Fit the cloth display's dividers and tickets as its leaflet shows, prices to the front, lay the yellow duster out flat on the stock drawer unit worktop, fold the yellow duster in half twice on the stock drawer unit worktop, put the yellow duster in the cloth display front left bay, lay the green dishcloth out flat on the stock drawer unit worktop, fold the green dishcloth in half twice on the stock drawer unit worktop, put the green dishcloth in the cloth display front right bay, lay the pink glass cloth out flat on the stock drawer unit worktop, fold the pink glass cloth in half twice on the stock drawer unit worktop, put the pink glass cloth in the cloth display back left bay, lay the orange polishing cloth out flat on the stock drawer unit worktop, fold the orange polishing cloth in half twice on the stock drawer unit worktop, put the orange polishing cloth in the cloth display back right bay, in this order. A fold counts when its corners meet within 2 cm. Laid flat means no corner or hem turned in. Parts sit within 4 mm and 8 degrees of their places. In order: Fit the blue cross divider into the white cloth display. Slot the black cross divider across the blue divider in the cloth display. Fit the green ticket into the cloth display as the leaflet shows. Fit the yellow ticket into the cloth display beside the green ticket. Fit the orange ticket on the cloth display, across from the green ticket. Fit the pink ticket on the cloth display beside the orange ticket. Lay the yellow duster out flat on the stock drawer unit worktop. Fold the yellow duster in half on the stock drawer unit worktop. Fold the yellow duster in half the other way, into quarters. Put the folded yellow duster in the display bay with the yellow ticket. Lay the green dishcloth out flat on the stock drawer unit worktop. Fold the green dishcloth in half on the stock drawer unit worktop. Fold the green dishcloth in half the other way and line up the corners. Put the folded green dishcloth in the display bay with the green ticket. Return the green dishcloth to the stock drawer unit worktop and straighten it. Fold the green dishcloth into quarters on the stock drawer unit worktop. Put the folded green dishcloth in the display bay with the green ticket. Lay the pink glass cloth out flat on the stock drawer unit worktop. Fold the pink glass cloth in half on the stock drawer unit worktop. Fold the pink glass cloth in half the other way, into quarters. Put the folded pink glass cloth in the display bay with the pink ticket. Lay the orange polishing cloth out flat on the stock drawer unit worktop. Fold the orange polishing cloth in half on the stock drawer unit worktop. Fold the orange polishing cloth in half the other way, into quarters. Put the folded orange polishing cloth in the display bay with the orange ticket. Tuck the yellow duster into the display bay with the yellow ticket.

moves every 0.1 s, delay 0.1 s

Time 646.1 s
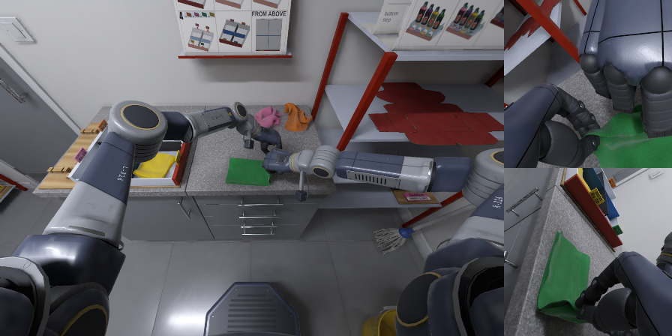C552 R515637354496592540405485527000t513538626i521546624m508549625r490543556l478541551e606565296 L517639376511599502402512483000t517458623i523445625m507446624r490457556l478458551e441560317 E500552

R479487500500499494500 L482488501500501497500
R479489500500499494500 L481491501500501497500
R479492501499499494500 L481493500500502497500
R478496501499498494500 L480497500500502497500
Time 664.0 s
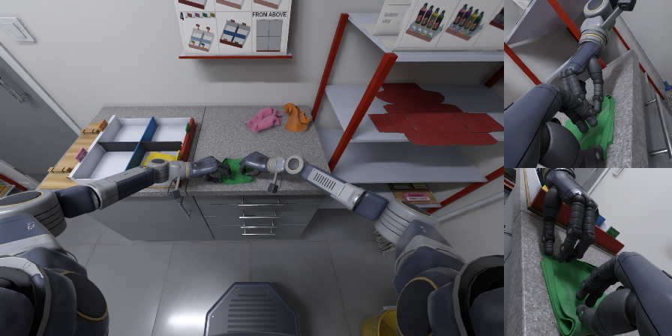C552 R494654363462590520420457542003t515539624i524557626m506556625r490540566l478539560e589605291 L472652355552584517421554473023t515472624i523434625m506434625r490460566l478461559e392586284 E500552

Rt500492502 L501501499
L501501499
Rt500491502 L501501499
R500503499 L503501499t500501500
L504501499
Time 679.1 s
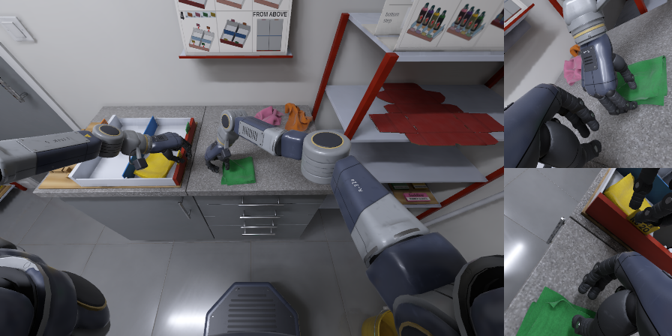C552 R470649364521598499402521503027t515526625i524568625m506568625r490540566l478539560e540576315 L438628360519597516426524437009t515465624i524441625m506441626r490460566l478461559e384545277 E500552

R502512497
R501510498
R501507498
hold
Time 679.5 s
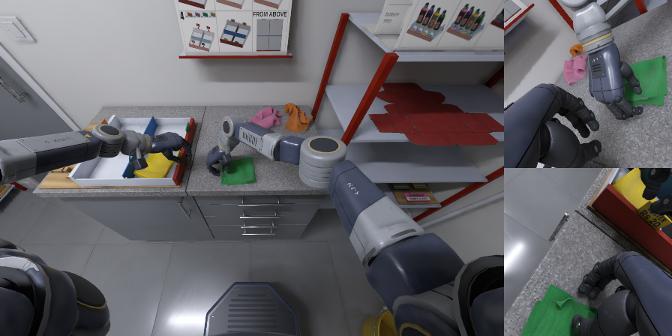C552 R470654363521598499402521503027t515526625i524568625m506568625r490540566l478539560e538578314 L438628360519597516426524437009t515465624i524441625m506441626r490460566l478461559e384545277 E500552

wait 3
Ri500501500
R501500499
R501501499
hold
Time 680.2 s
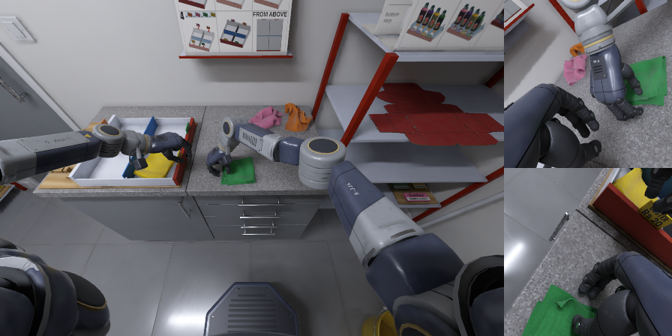C552 R469654364521598499402521503027t515526625i524567625m506568625r490540566l478539560e538579314 L438628360519597516426524437009t515465624i524441625m506441626r490460566l478461559e384545277 E500552

R502501498
Ri500502501
Rt500502500
R503502499t501507499i500499500m500498500r500500499l500500499
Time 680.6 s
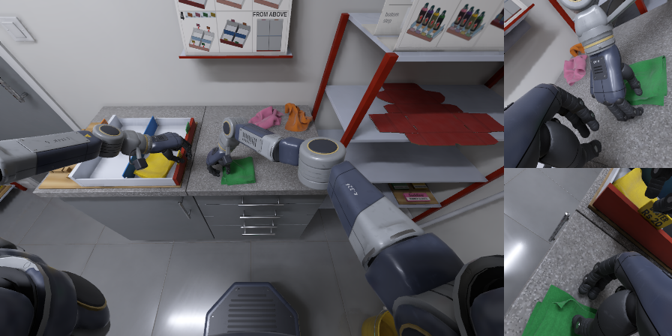C552 R469654364521598500402521503027t515526625i523567625m506568625r490540566l478539560e538579314 L438628360519597516426524437009t515465624i524441625m506441626r490460566l478461559e384545277 E500552

R504502499t501513497i500496499m500494499r500500497l501500497
R505502498t502519494i499491498m499491497
R505501498t501517494i499491498m499491497r500500497l501501497
R504500499t501514495i499492498m500493497r500500497l501500498
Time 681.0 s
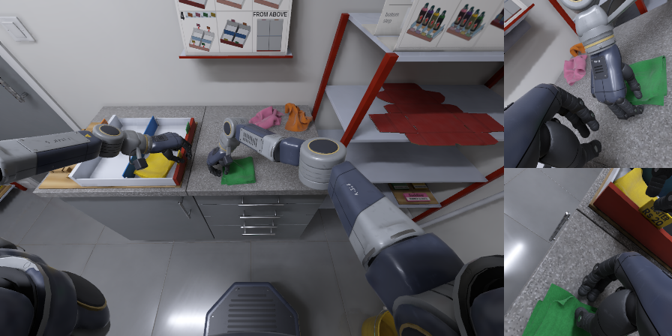C552 R470655363521598499402521503004t516542621i523560624m506561623r490540563l479539557e539579314 L438628360519597516426524437009t515465624i524441625m506441626r490460566l478461559e384545277 E500552

R504500499t501510496i499494498m500494498r500500497l500500498
R503500498500500499500t501508497i499494498m500495498r500500497l500500498
R503501498500500498500i499494498m500495499r500500497l500500498
R503502498500500498500t501507497i499493498l500501498
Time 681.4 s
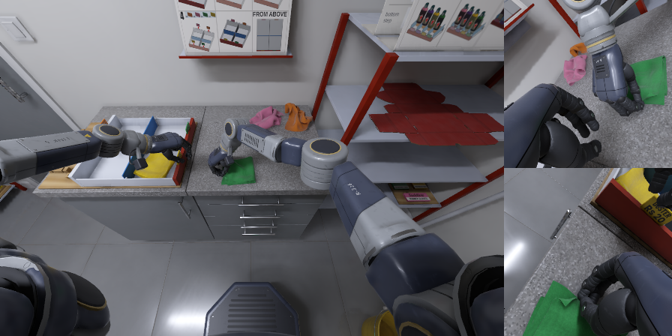C552 R471655363522598499402522503000t516549618i522557623m506555621r490540560l479540554e539579314 L438628360519597516426524437009t515465624i524441625m506441626r490460566l478461559e383545277 E500552

R504502498500500498500t501508497m500496499r500501498l500501498
R504502498500500497500t501509496i499493498m500496498
R505503499500500497500m500495498r499501499l500501499
R504502499t501510496i499492498r499501499l500501499
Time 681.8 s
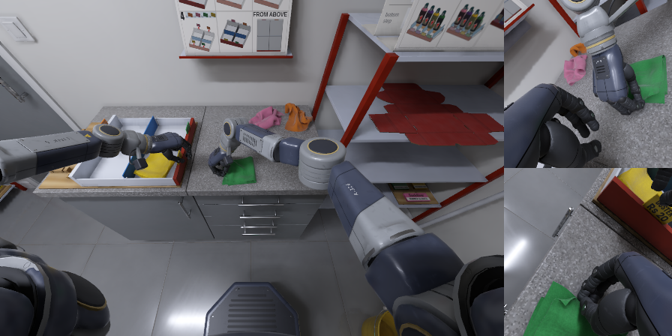C552 R472655364525597499403525503000t516549619i522556623m506554622r491541557l479541552e537579314 L438628361519597516426524437009t515465624i524441625m506441626r490460566l478461559e384545277 E500552

hold
Rr500501499
R504502498t502511495i499492497m499494498r500501499
hold
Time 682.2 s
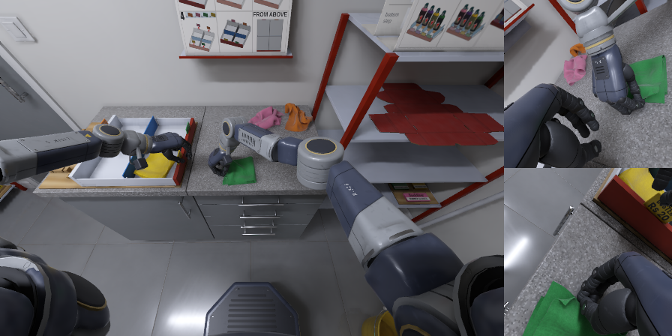C552 R472655364525597499403525503000t516549620i522555624m506553622r490542556l478542551e537578314 L438628361519597516426524437009t515465624i524441625m506441626r490460566l478461559e384545277 E500552

Ri499491497r500501499
hold
Rt502512495
hold
R503502498m500494498
R503499498500499500500m500494497
R502494498500499501500i498491497
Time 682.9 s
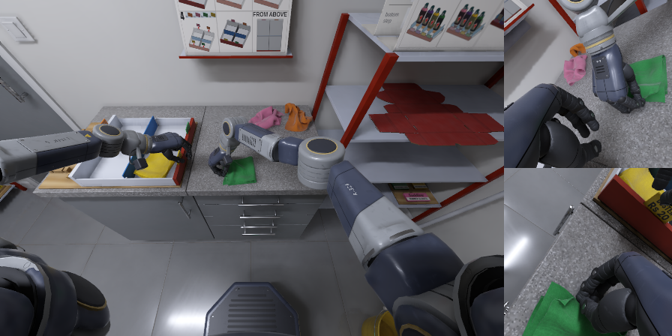C552 R472655364526597499403526503000t516549620i523555624m506552623r490543556l478542551e538578314 L438628361519597516426524437009t515465624i524441625m506441626r490460566l478461559e384545277 E500552

R501489498500499503500t501506497i499493497m500497498r500499502l500499501
R501486499500500505500t499493502i500500499m500504501r500498506l500499503
R503489501500500509500t499477504i501512501m500516503r500497507l501498507
R504492503500500513500t498477504i500513501r500499507
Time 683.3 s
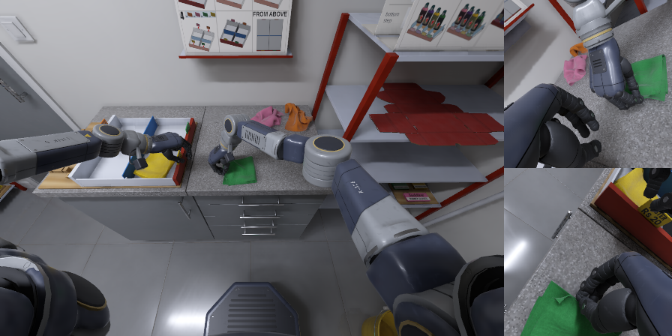C552 R472651364520598499402520502000t516547621i524556624m506554623r490541560l478540553e544578315 L438628360519597516426524437009t515465624i524441625m506441626r490460566l478461559e384545276 E500552

R504495502500500509500m500511501
Rm500504500r500500502l500500502
R500499498500500501500t500498500r500500502l500500502
hold
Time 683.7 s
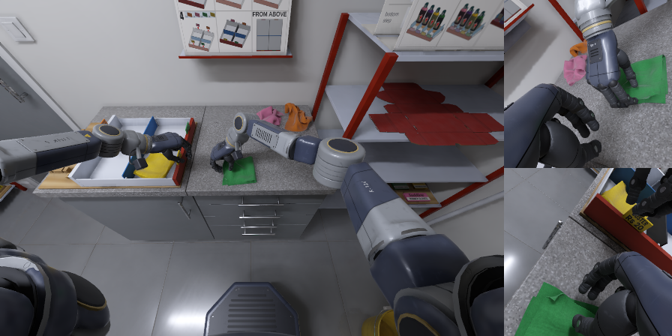C552 R472649365510600499400510502027t515526624i524568625m506568625r490540565l479539558e548580315 L438628360518597516426524437009t515465624i524441625m506441626r490460566l478461559e383545276 E500552

hold
hold
hold
hold
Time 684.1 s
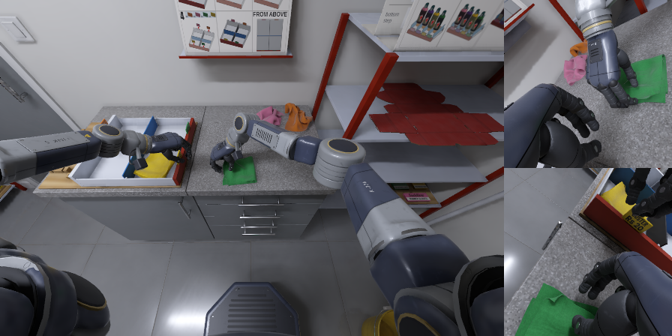C552 R472649365509600499400509502028t515526624i524568625m506568625r490540566l479539560e548580315 L438628360519597516426524437009t515465624i524441625m506441626r490460566l478461559e383545276 E500552

R502499499
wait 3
R502505498
R502510498
R502512498
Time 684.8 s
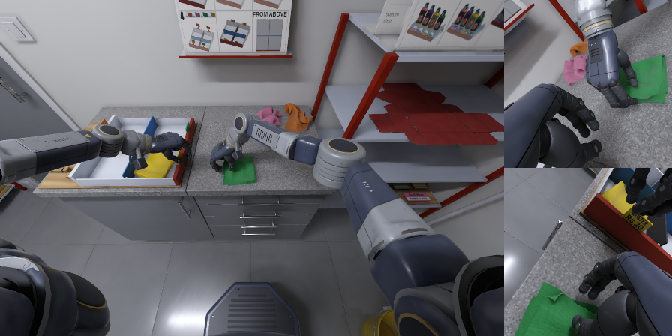C552 R473651365509600499400509502028t515526624i524568625m506568625r490540566l479539560e548581315 L438628360519597516426524437009t515465624i524441625m506441626r490460566l478461559e384545277 E500552

R502510499
R502506499
R501501498
hold
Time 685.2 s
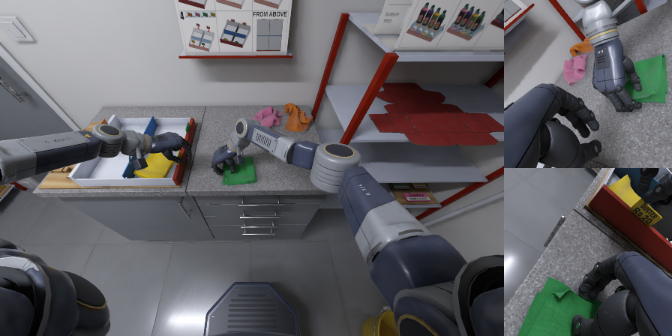C552 R473655365509600499400509502028t515525624i524568625m506568625r490540566l479539560e547583314 L438628360519597516426524437009t515465624i524441625m506441626r490460566l478461559e384545277 E500552

hold
R501500498
R501501498
hold
R501502498
Rt501500500
hold
R502503498
Rt501501500
Ri501501501
hold
R502503498500500499500i501502501
R502503498
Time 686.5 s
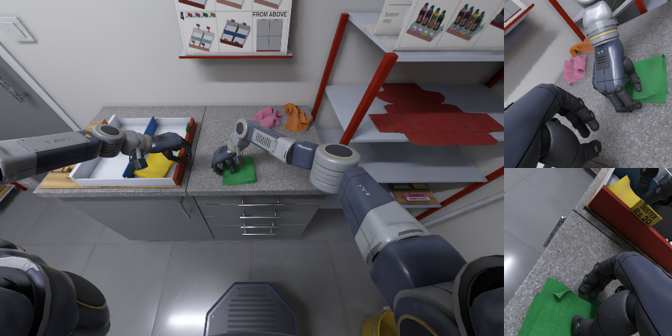C552 R473655365509600499400509502027t515525624i524567625m506568625r490540566l479539560e547583314 L438628361519597516426524437009t515465624i524441625m506441626r490460566l478461559e383545277 E500552

Rt500501500
Ri500503501
hold
Rt500503500i500500501m500497500
Rt501511498i500495499m500495499r500500499l500500499
R502503498t502521494i499490497m500490497r500500497l500500497
Rt502523492i499487496m500489496
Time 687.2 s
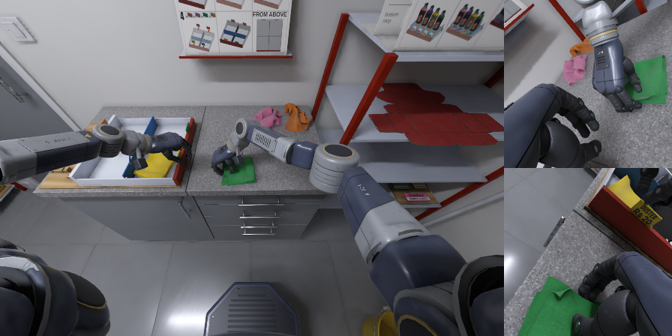C552 R473655365509600499400509502018t516532624i524564625m506565625r490540566l479539559e546583314 L438628361519597516426524437009t515465624i524441625m506441626r490460566l478461559e384545277 E500552

Rt502518493r500500497l501500497
Rt501512495i499492498m499493497r500500497l501501498
Rt501512495i498492497m499493497r500500497l501501498
R502502499500500499500t501514494i498490497m499491497r500500497l500500498
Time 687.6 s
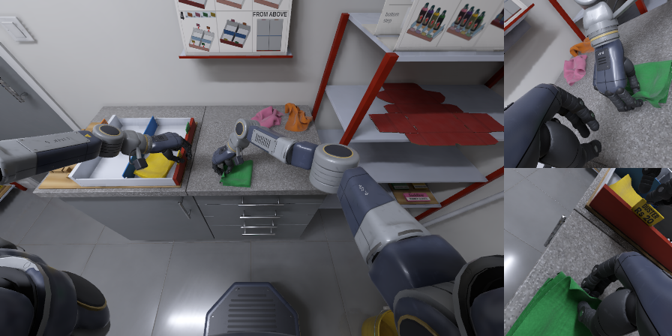C552 R473655365509600499400509502002t517542620i523559624m506560623r490540562l479540556e546583314 L438628360519597516426524437009t515465624i524441625m506441626r490460566l478461559e384545277 E500552

R502502499500500498500t501515494r500500497l500500498
R502502499500500498500t502516494i499489497m500490497l500500498
R502503499500500498500t502517493i499488496m500490496r500501497l500501498
R502503498500500497500l500501498
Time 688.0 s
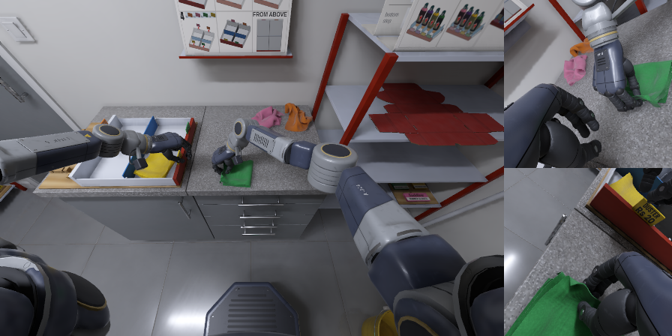C552 R473655365511599499401511502001t517543621i523558624m506559624r490540559l479540553e545582314 L438628361519597516426524437009t515465624i524441625m506441626r490460566l478461559e384545277 E500552

R503503498500500497500t501518492i498487496m499489495
Rr499501499l500501499
hold
Rt501519492i498487495m499489495r500502499
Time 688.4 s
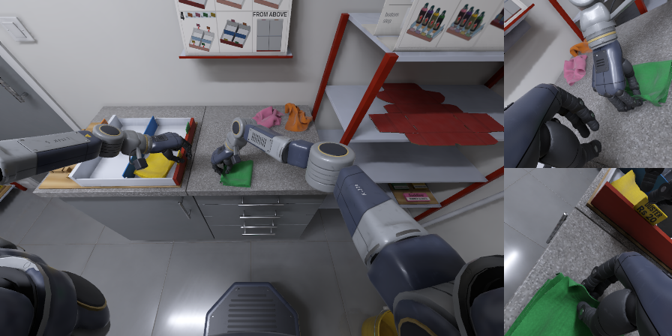C552 R473655365514599499401514502001t517542622i524557625m506558624r490542556l478542551e544582314 L438628361519597516426524437009t515465624i524441625m506441626r490460566l478461559e384545277 E500552

R503503498
Rt501520491
Rm499488494
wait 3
R504501499
R504498498501500499500t502520491
R504494498501501498500
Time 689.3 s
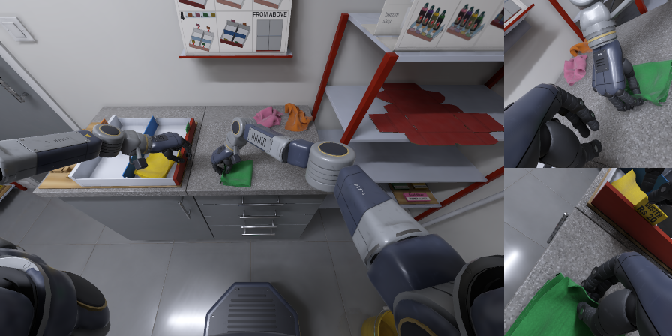C552 R473654365515599500401515502000t517542622i524557625m505557624r490543556l478542551e545581314 L438628361519597516426524437009t515465624i524441625m506441626r490460566l478461559e384545277 E500552

R504490499
R505489499500501498500
R506489498500501497500
R507489498i497486495
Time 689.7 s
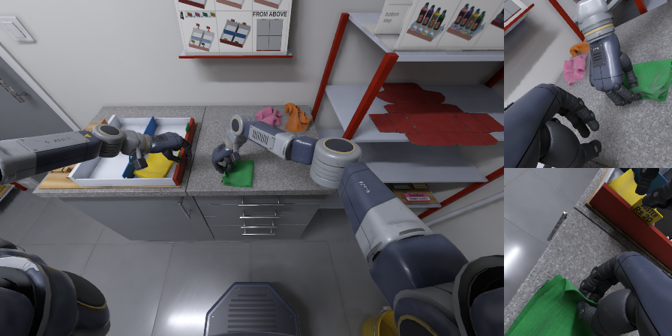C552 R475650365518598500402518504000t517542622i524557625m505557624r490543556l478542551e547579315 L438628360519597516426524437009t515465624i524441625m506441626r490460566l478461559e384545276 E500552

R507489498500500498500
R507490497500501498500
R508491498500501498500t502521491
R509492498500500497500m501489495
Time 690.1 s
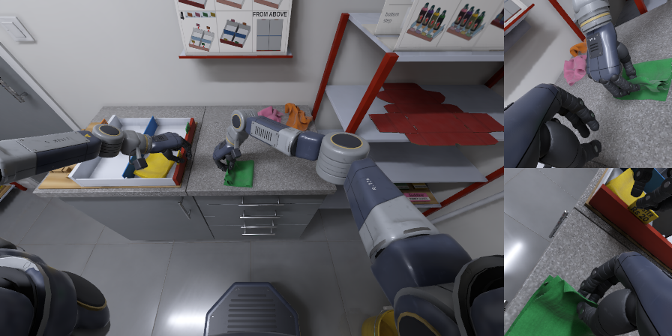C552 R477647364521598500402521505000t517542622i524557625m505557624r490543556l478542551e549577316 L438628360519597516426524437009t515465624i524441625m506441626r490460566l478461559e384545276 E500552

R509494498500500497500
R508496498500500498500t502521490i497485494m500488495
R507497498t501522490
R504498498500500499500
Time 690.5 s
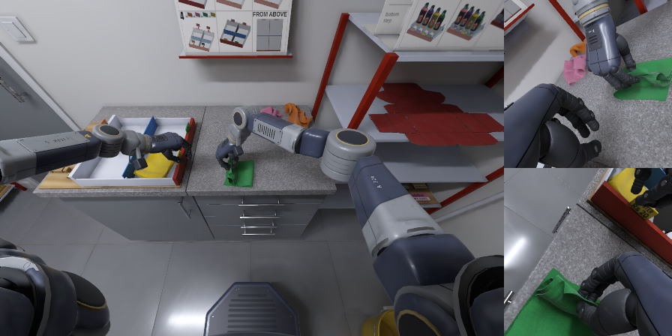C552 R481645364524597500403524504000t517542622i523557626m507557625r490543556l478542551e552575317 L438628360519597516426524437009t515465624i524441625m506441626r490460566l478461559e384545276 E500552

Rm499488494
Ri498484494
hold
Rm498487494
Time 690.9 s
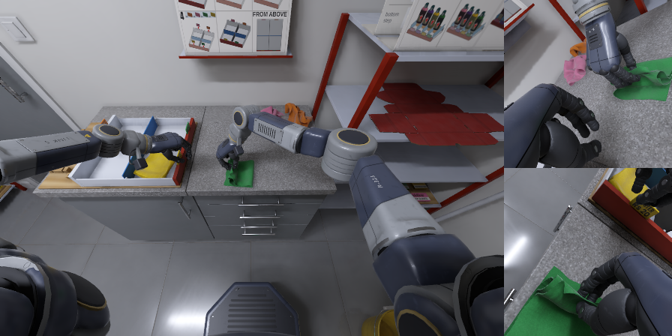C552 R481645364525597500403525504000t518542623i525557626m507557625r490543556l478542551e552575317 L438628360519597516426524437009t515465624i524441625m506441626r490460566l478461559e384545276 E500552

Rt501523489
hold
Rm500487493
hold
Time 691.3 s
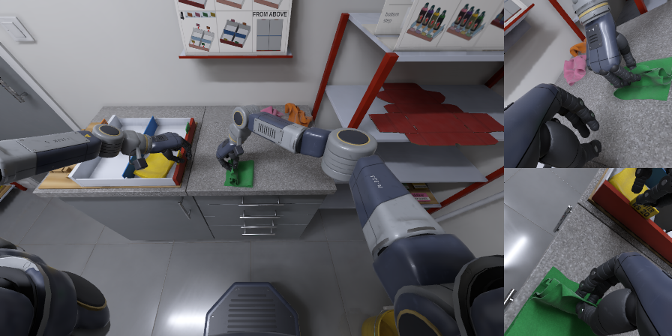C552 R481644364525597499403525504000t517542623i525557626m505556625r490543556l478542551e552575317 L438628360519597516426524437009t515465624i524441625m506441626r490460566l478461559e383545276 E500552

hold
Rt501524489
hold
R499501499
R497502499500500501500
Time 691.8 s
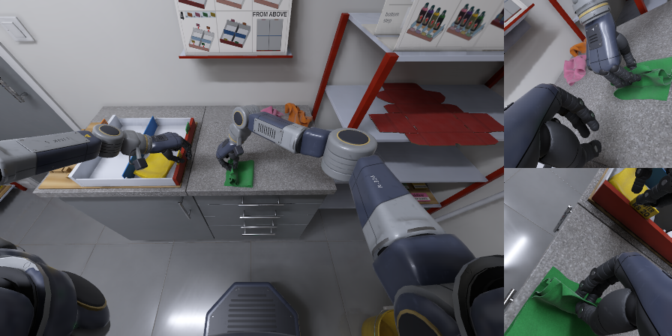C552 R481645364525597500403525505000t518542623i525557626m507556625r490543556l478542551e552575317 L438628360519597516426524437009t515465624i524441625m506441626r490460566l478461559e383545276 E500552

R494504498500500502500
R493506498500500502500e490502499
R492507498500500502500
R491507499
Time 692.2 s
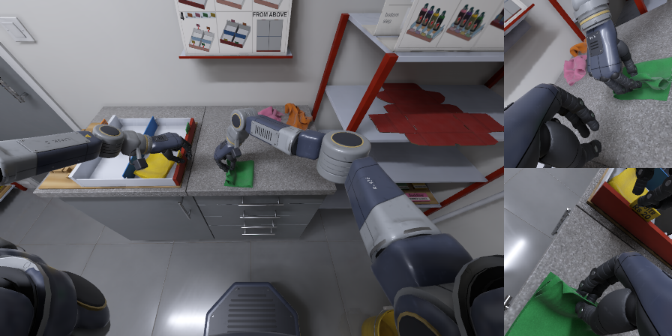C552 R478647364523597499403523504000t518542623i526557626m507556625r490543556l478542551e549576316 L438629360519597516426524437009t515465624i524441625m506441626r490460566l478461559e383545276 E500552

R492508499501500502500
R494508499501500503500
R496509499500500503500
R496510500500500503500
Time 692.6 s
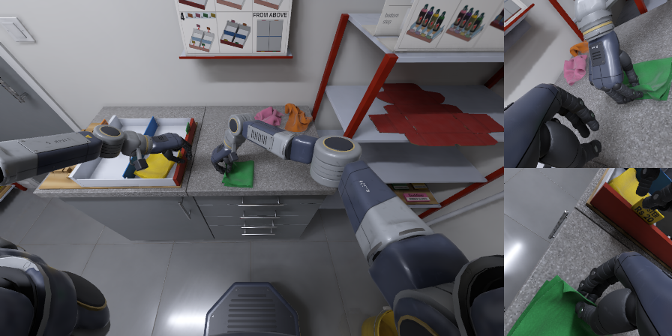C552 R474652364519598499402519504000t518542623i526557626m507556625r490543556l478542551e545579315 L438629360519597516426524437009t515465624i524441625m506441626r490460566l478461559e384545277 E500552

R497508499
R499505498500500502500r499500500
R499503499t500519492i496487495m498489494r499500501l500500501
R498502499t498507497i497494497m499495497r500499504
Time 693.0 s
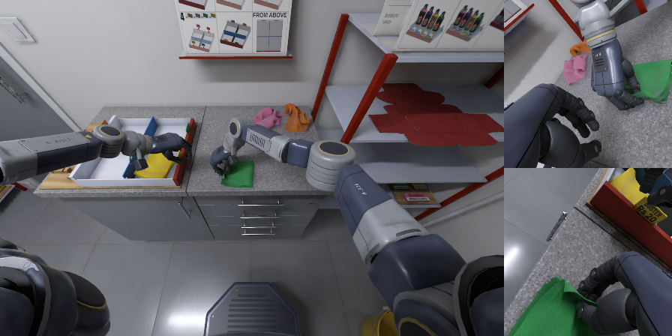C552 R472655365516599499401516504000t518542623i525557626m507557626r490543556l478542551e543581314 L438629360518597516426524437009t515465624i524441625m506441626r490460566l478461559e383545277 E500552

R496502498t497492501i498504499m499504499r500498508l501498504
R496501498t498494501i499502499m500501499r500499505l501497507
R496500498t498484502i500510500m500510500
R497499499t499490501i500504500m500504500r500500502
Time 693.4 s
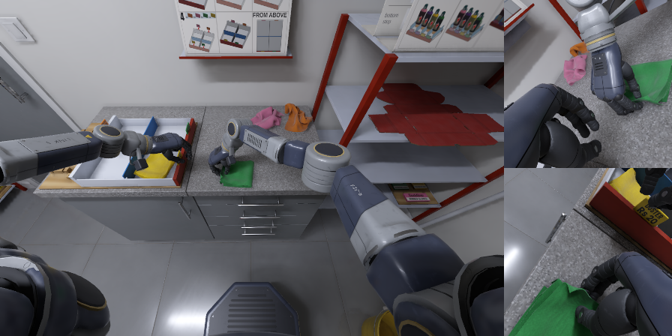C552 R470655364516599499401516504011t515534624i524560625m506561625r490541563l479539558e541581314 L438629360519597516426524437009t515465624i524441625m506441626r490460566l478461559e384545277 E500552

R498498498t499484500i500510500m500509500l500500502
R498498498t500491500i500508501r500500502
R499497499501500501500t500497500r500500502
R501495499501500502500t501502500
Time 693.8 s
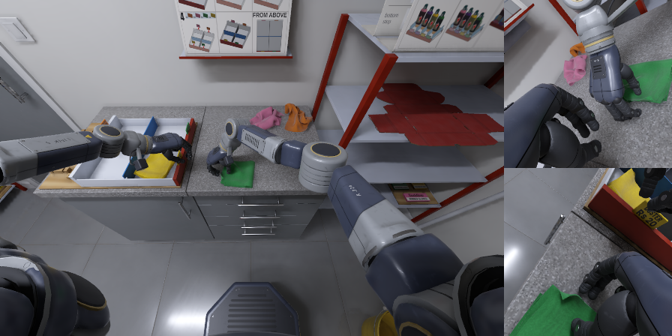C552 R469655364516599500401516504034t514521624i523570626m506569625r490541565l479539560e540581314 L438629360519597516426524437009t515465624i524441625m506441626r490460566l478461559e384545277 E500552

R502492499i501500500r500499501
R501489498t500502500i500499500
R501488498t500501500
R501489498
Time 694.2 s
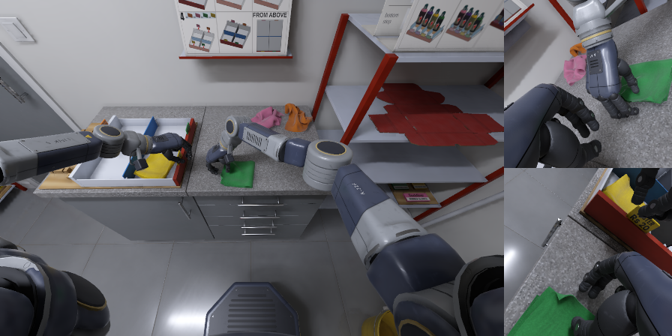C552 R469651364515599500401515504031t515524624i524570626m506570625r490540566l479539560e542580314 L438629360519597516426524437009t515465624i524441625m506441626r490460566l478461559e383545277 E500552

R501491498
R501493498
hold
R502498499
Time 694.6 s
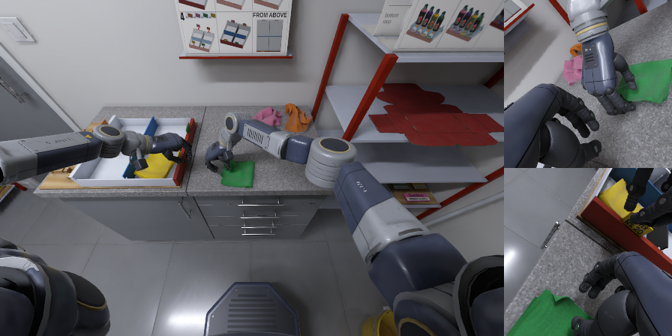C552 R469648364515599500401515504031t515524624i524570626m506570625r490540566l479539560e543579315 L438629360519597516426524437009t515465624i524441625m506441626r490460566l478461559e384545277 E500552

hold
hold
R500501497500501502500t500502500i500498500m500498500
R500503495500501503500t500504499i500497499m500499500
R501505493500501504500t501513497i499493498m500495498r500500498l500501498e507504500
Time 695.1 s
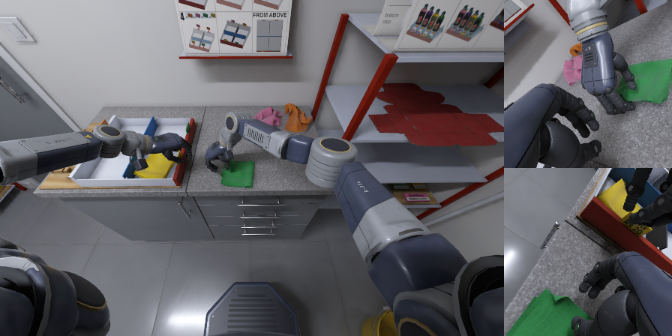C552 R468648364514599500401514505030t515524624i524569626m506569625r490540566l479539560e544579315 L438629360519597516426524437009t515465624i524441625m506441626r490460566l478461559e384545277 E500552

R500507493500501504500t500502500i500498500m500499500r501500500l500500499e507505500
R500510495t501509498i500495499m500495499r500500499l500500499
R501510497t499496502i501501501m500499502r500500501l500500501
R501507498t500505499i500498500m500498500r499500500l501500500
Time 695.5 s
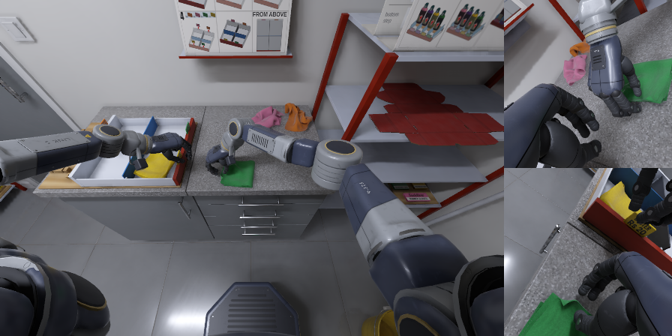C552 R468652362509600500401509506016t516533623i523563624m506565624r490540565l479539559e547581315 L438628360518597516426524437009t515465624i524441625m506441626r490460566l478461559e383545277 E500552

R501505499t499495502i500502501m500501501r500500501l500500501
hold
Rt500495501
hold
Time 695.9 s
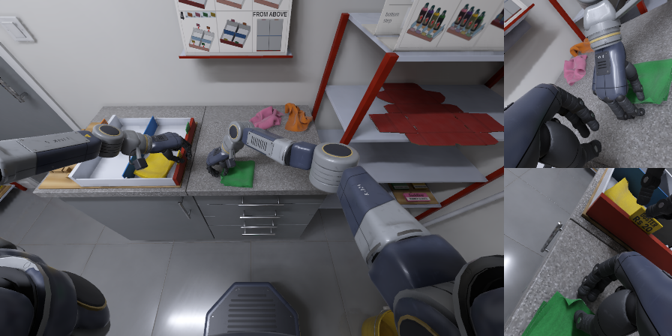C552 R468654362509600499401509506019t515530624i523564625m506565625r490540566l479539559e546582314 L438628360519597516426524437009t515465624i524441625m506441626r490460566l478461559e384545277 E500552

hold
hold
R501500498
R501502498
R501503499
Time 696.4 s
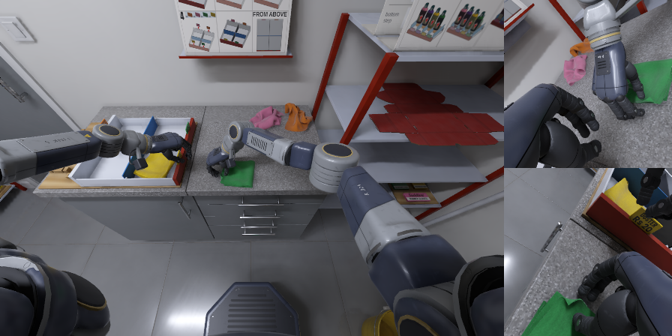C552 R468654362509600500401509506022t515528624i523565625m506565625r490540566l478539560e546582314 L438628360519597516426524437009t515465624i524441625m506441626r490460566l478461559e384545277 E500552

R501503499
R502503498t500501500
R503502498t500507498i500497499m500497499r500500499l501500499
R504502498500500499500t501514497i500494499m500494498r500500497l501500497
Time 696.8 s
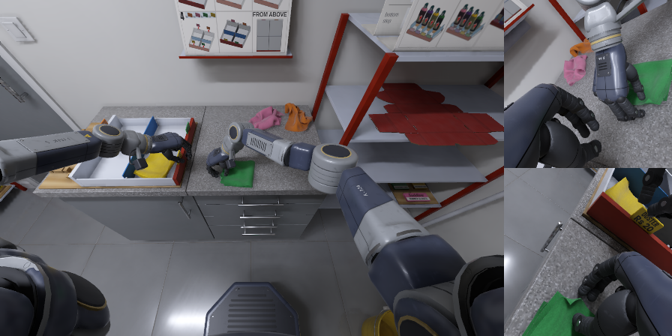C552 R468655362509600500401509506022t515528624i523565625m506565625r490540566l478539560e546583314 L438628361519597516426524437009t515465624i524441625m506441626r490460566l478461559e384545277 E500552

R505502499500500498500t502520494i499491497m500491496
R504501499t502515495i499494498m500494497r500500497l501500497
R503501498500500499500t501514495i499493498m499493498r500500497l501500498
R504500498500500498500t501508497r500500497l500500498
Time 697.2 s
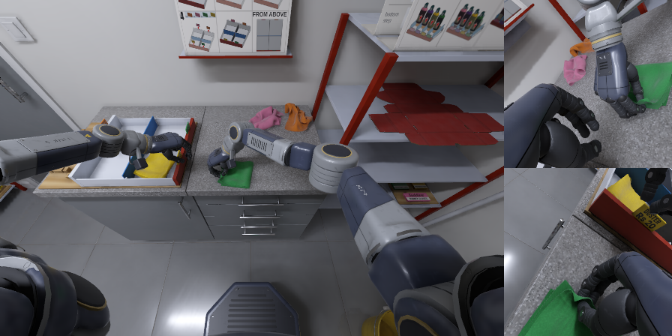C552 R469655362511599500401511506000t517545620i523557623m506557622r490540563l479539556e546583314 L438628360519597516426524437009t515465624i524441625m506441626r490460566l478461559e383545277 E500552

R505500498500500497500t501508497r500500497l500500498
R504501498t501509496i499493498m500495498r500500497l500500498
R503501498500500499500t501510496l500501498
Ri499493498r500501498l500501498
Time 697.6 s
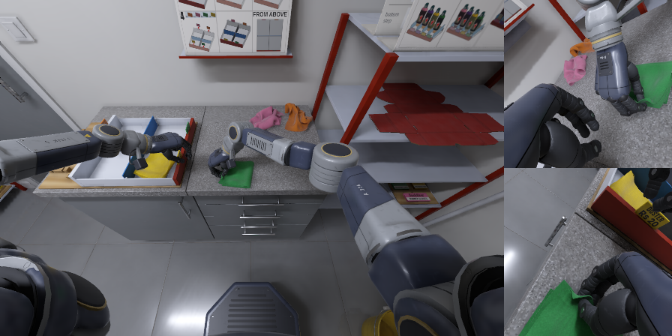C552 R470655362514599500401514506000t517545620i523556624m506555622r490540559l479540553e546582314 L438628360519597516426524437009t515465624i524441625m506441626r490460566l478461559e384545277 E500552

R503502499i499493498m500495498
Rt501511496r500501499l500501499
Ri499492498r499501499l500501499
Rm500494498
R502502498t501512495r500501499l500501499
Ri498491497r500501499
Rm499493497r500502499
hold
R503502499t501513495
